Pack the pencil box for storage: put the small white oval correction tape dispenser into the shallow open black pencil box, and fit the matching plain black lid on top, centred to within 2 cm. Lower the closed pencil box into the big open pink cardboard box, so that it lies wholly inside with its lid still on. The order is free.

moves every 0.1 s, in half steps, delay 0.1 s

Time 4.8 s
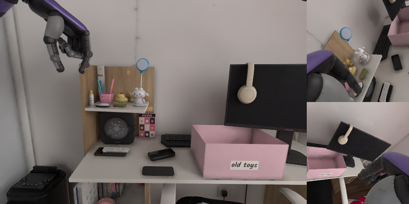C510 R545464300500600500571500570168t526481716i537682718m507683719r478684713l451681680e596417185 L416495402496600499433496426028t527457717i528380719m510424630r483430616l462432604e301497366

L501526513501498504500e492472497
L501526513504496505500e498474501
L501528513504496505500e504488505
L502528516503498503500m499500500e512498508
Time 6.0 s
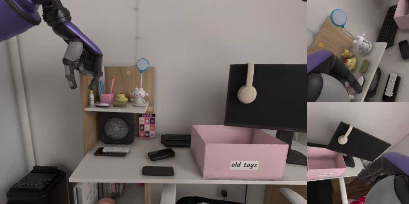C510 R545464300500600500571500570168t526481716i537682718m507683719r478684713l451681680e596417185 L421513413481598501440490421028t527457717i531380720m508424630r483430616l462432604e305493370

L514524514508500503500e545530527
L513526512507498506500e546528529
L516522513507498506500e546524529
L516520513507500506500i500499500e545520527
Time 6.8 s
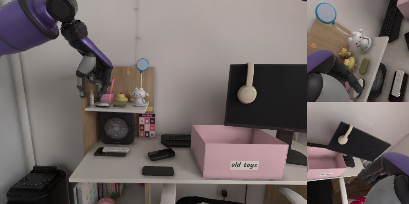C510 R545464300500600500571500570168t526481716i537682718m507683719r478684713l451681680e596417185 L427523421470595509443490419028t527457717i531379720m507424630r483430616l462432604e315495376

L513512512509500507500m498500500e544506523
L513512512509502507500i501500500e543500522
L513510512509502507500e543502522
L512508513509500507500e540500520
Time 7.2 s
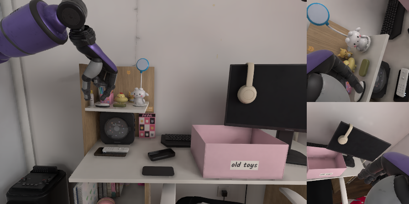C510 R545464300500600500571500570168t526481716i537682718m507683719r478684713l451681680e596417185 L430526425464592515444491418028t527457717i533380720m505424630r483430616l462432604e320493379

L511508511509500507500m499500500e538500519
L509504512511500506500m498500500e537494517
L508504510511500506500i500500499e535494516
L508502510511502506500e536494516
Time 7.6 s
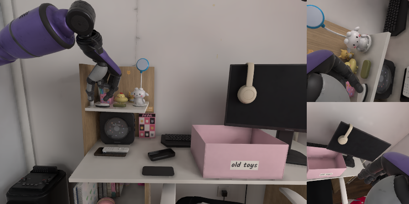C510 R545464300500600500571500570168t526481716i537682718m507683719r478684713l451681680e596417185 L432528428458588521445493417028t527457717i534380720m504424629r483430616l462432604e324491381

L506502510509502507500i500500499e536492516
L506500510509500507500i500500501m499499501e539492517
L504498511509500507500e536492516
L504496509509500507500e534490514
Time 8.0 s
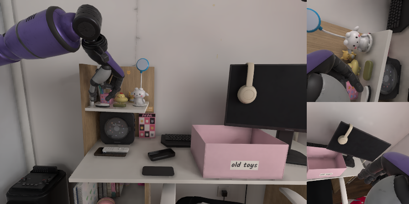C510 R545464300500600500571500570168t526481716i537682718m507683719r478684713l451681680e596417185 L433528431452584526445495416029t527457717i535378720m504424629r483430616l462432604e328488383

L502494510509500505500i499502499e529490512
L501496508509502505500i499502499e530494512
L501496508509502505500e530494512
L501496508509500505500e530488512
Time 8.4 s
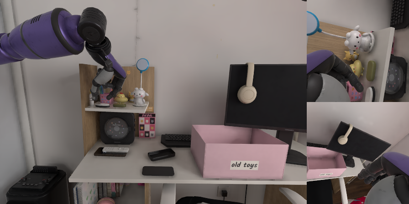C510 R545464300500600500571500570168t526481716i537682718m507683719r478684713l451681680e596417185 L433527434448580532445498416029t527457717i536379719m504424630r483430616l462432604e331485384

L501492508509500505500e530490512
L500490506508500503500e528492510
L498496505506500504500e530490510
L499494507506500504500e525490509
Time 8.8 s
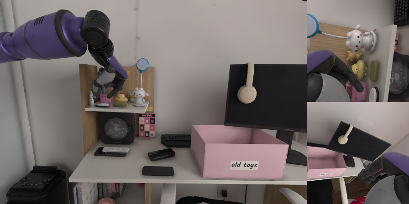C510 R545464300500600500571500570168t526481716i537682718m507683719r478684713l451681680e596417185 L433526436445576536446500416029t527457717i536379719m504424630r483430616l462432604e333482385

L500494504506500504500e528492510
L499496503
L499494503503502503500
L499494503503500503500
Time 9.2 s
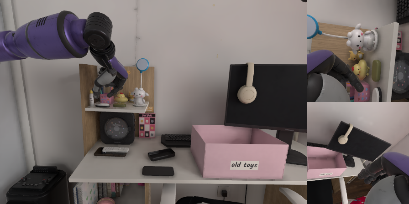C510 R545464300500600500571500570168t526481716i537682718m507683719r478684713l451681680e596417185 L433525438443573538446502416029t527457717i536379719m504424630r483430616l462432604e334481385

L498494501503500501500
Le520494507
hold
L497498499502500499500
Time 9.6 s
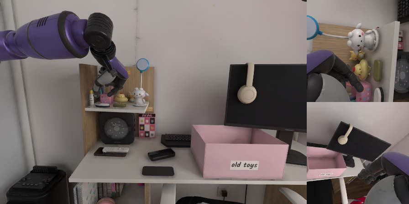C510 R545464300500600500571500570168t526481716i537682718m507683719r478684713l451681680e596417185 L433524438443572539446502416029t527457717i536379719m504424630r483430616l462432604e334479385

hold
hold
hold
hold
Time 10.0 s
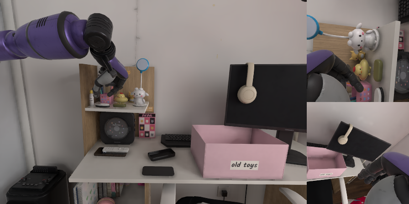C510 R545464300500600500571500570168t526481716i537682718m507683719r478684713l451681680e596417185 L433525439443572539446503416029t527457717i536379719m504424630r483430616l462432604e334480385

hold
L499498498
L499498496t500510500i502492500
L495498493t500518500i501483500
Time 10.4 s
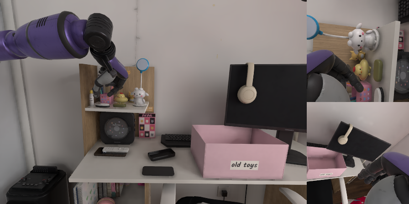C510 R545464300500600500571500570168t526481716i537682718m507683719r478684713l451681680e596417185 L433525438443572539446503416031t526458717i536377719m504424630r483430616l462432604e334480385

L494498490t500525500i500476500m499500500
L491498488t500522500i499478500
L491498488i498487500
L491498488i497494500
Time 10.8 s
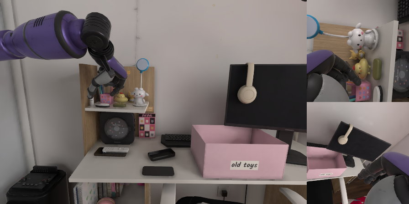C510 R545464300500600500571500570168t526481716i537682718m507683719r478684713l451681680e596417185 L432524436443572540446503416072t526486718i536350720m503424630r483430616l462432604e332480384

L494498490i496499500
L495498493i495500500
Li499500500
Li499500500
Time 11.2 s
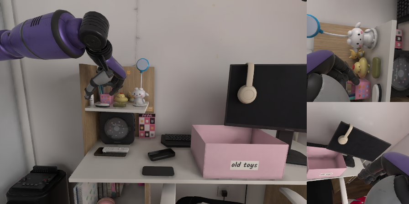C510 R545464300500600500571500570168t526481716i537682718m507683719r478684713l451681680e596417185 L431524435443572540446503416074t526487717i531349720m503424630r483430616l462432604e332480384

Li499500500
Li499500500
Li499500500
Li498500500
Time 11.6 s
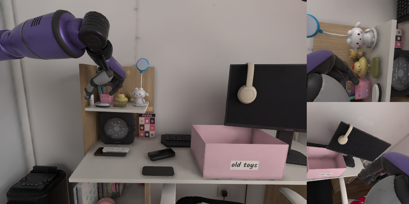C510 R545464300500600500571500570168t526481716i537682718m507683719r478684713l451681680e596417185 L431524435443572539446503416075t526487717i531349720m503424630r483430616l462432604e332480384

hold
Lm501500500
Li498501500
Lt500493500i498506500
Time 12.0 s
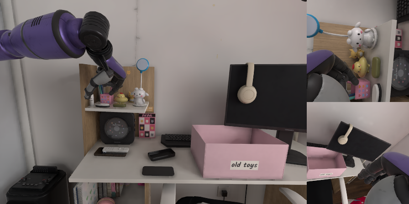C510 R545464300500600500571500570168t526481716i537682718m507683719r478684713l451681680e596417185 L431524435443572539446503416075t526487717i529348719m504424630r483430616l462432604e332480384

Lt500487500i498512500
L497498499t500487500i499512500
Lt500489500i499512500
Lt500491500i499512500
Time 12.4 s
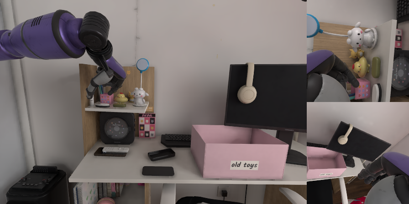C510 R545464300500600500571500570168t526481716i537682718m507683719r478684713l451681680e596417185 L431525435443572539446503416056t527474717i528357719m504425629r483430616l462432604e332480384

Lt500492500i499512500
Lt500492500i499512500
Lt500492500i499511500
Lt500491500i499511500
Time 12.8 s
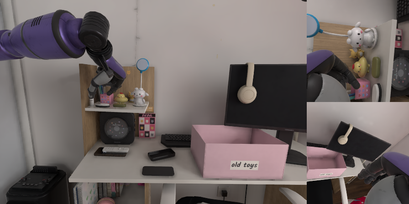C510 R545464300500600500571500570168t526481716i537682718m507683719r478684713l451681680e596417185 L431525435443572539446503416042t527464718i528363720m503426627r483430616l462432604e332480384

Lt500493500i499512500
L500498500t500498500
L501498504t500498500i499512499
L504498505i499513499
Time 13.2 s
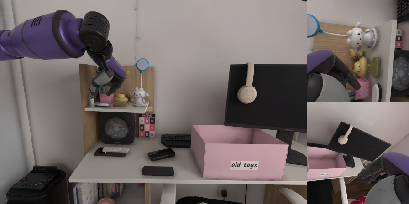C510 R545464300500600500571500570168t526481716i537682718m507683719r478684713l451681680e596417185 L431525436443572539446503416035t527458718i528366720m503427626r483430616l462432604e332480384

L505498507
L506498509m500497504
L506498509i499512500
L504498505
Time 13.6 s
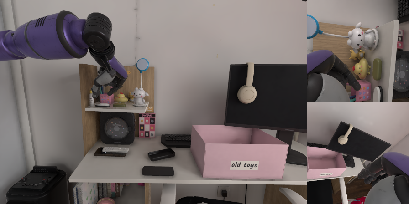C510 R545464300500600500571500570168t526481716i537682718m507683719r478684713l451681680e596417185 L433525438442572539446502416033t527457718i529368720m503427626r483430616l462432604e334480385

L501498502t500499500i499502499
Lt500490499i499511498m500496501r500500498l501499498
Lt499500500i499507499m500496504r500500501l501500500
Li498511500r500500501
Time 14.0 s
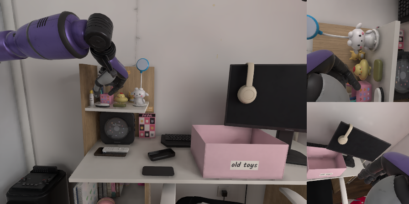C510 R545464300500600500571500570168t526481716i537682718m507683719r478684713l451681680e596417185 L433525439443572539446503416027t527451717i529369719m503426625r483430615l463432603e334480385

Lr500500501
Lt500502500
Lt501494499i499507498m500497503r500500499l500499499
Lt502481496i501519496m500497499r500499495l500499496
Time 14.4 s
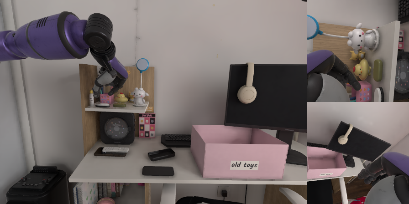C510 R545464300500600500571500570168t526481716i537682718m507683719r478684713l451681680e596417185 L433525439443572539446503416031t526455717i529368720m503427626r483430615l463432604e334480385

Lt503470492i502530493m500499496r500500495l501499495
Lt502474493i502530494m500501494r500500495l502499496
Lt498518504i497493502m500497508r500501504l501501504
L497496493t498538507i499481504m499497508r500500504l500501503
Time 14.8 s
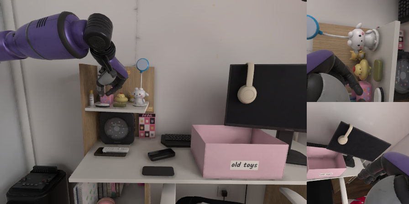C510 R545464300500600500571500570168t526481716i537682718m507683719r478684713l451681680e596417185 L433525439443572539446503416000t528431712i532389716m503428620r483430611l463431600e334480385

L496494478t498544506i498473504m499496509l500500503
L491490462t500533501i499479500m499499503r500500501l500500501
L487486451t500524500i499481500m499499502
L487486451i498488500m500499502r499500501
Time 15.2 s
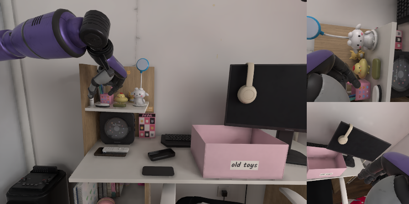C510 R545464300500600500571500570168t526481716i537682718m507683719r478684713l451681680e596417185 L432523432443572540445504416065t526481718i531354720m502425628r483430615l462432604e332480384

L491490461m500499502
L494494474m500499502
L496496489i498500500
hold
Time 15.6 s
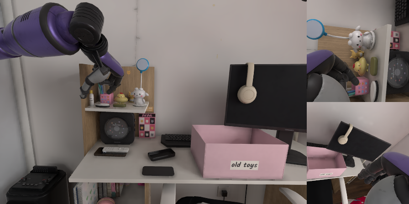C510 R545464300500600500571500570168t526481716i537682718m507683719r478684713l451681680e596417185 L431522426444572541445504416075t526488718i529348720m502424629r482430616l462432604e332480384

hold
hold
Lt500507500i499493500
Lt500515500i499485500
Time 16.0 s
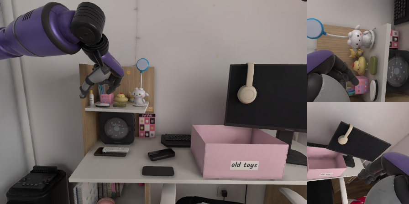C510 R545464300500600500571500570168t526481716i537682718m507683719r478684713l451681680e596417185 L431522426443572539446503416077t526489718i528347720m502424629r482430616l462432604e333480385

Lt500521500i498478499
Lt500522499i499477497
Lt500515499
Lt500509499i499494499
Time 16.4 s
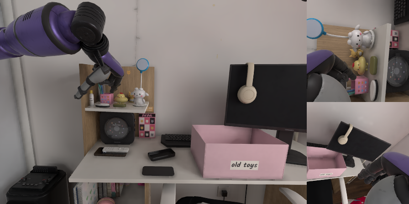C510 R545464300500600500571500570168t526481716i537682718m507683719r478684713l451681680e596417185 L431522426443572539446503416118t526516717i527319718m502424629r482430616l462432604e333480385

Li499499500
hold
hold
Lm499500501
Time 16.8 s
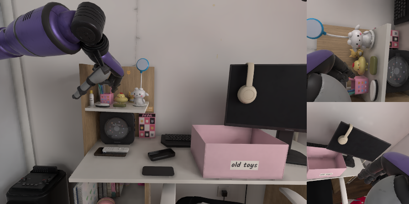C510 R545464300500600500571500570168t526481716i537682718m507683719r478684713l451681680e596417185 L431522426443572539446503416122t526519716i527316717m502424629r482430616l462432604e333480385

Li502502501m499499514r500502506l501500501
Li504502501m500484550r499502535l503505520
Li504501501m500438581r495461583l500488563
Li506501501m495398572r495401588l492434583
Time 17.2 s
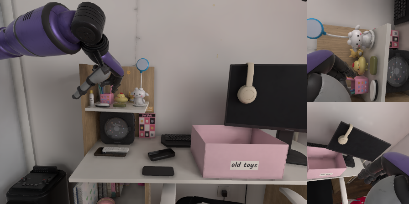C510 R545464300500600500571500570168t526481716i537682718m507683719r478684713l451681680e596417185 L431522426443572539446503416130t526519716i531317718m506407684r481430658l465437631e333480385

Lm493416536r493398557l483390553
Lm501460506r500434513l490412515
Lm502484499r502475497l497455492
Lm504492500r502485498l501484493
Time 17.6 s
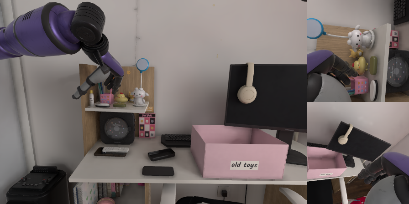C510 R545464300500600500571500570168t526481716i537682718m507683719r478684713l451681680e596417185 L431522426443572539446503416168t526519716i536317718m500324719r477327714l451329685e333480384

Lr501491499l500490495
Lm502500500
Li497500500m501526499r500513501l500501500
Li493500499m502571477r500565490l503535511
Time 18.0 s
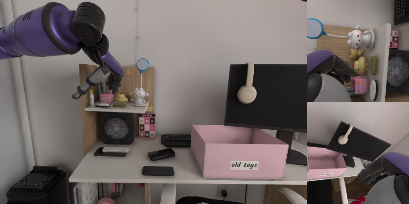C510 R545464300500600500571500570168t526481716i537682718m507683719r478684713l451681680e596417185 L431522426443572539446503416168t526519716i536317718m504324719r478321713l451321681e333480385

Li491501499m504595438r503601452l509588496
Lm506574418r505590409l512606449
Li497495498m503533437r504544418l508569419
Lm501508471r502509460l503523434
